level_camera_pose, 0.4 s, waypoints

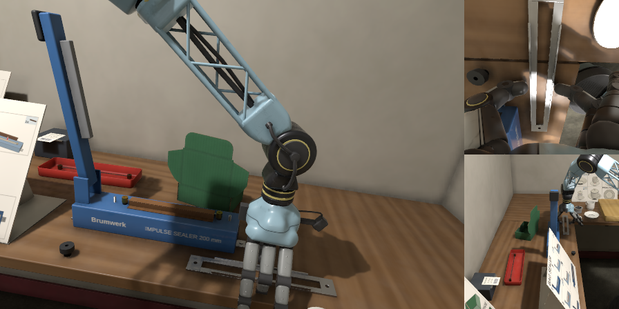R 113 429 484, -1 100 0, -12 0 -99, 47, tips 0 -37 159, 30 123 158, 0 33 161, -30 121 160. Camera 437, 4 34 94, 99 -12 0
R528607371499600500488500401047t500500500i500500500m500500500r500500500

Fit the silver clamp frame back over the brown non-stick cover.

R528607371499600500488500401036t500506498i500501499m500494498r500504496
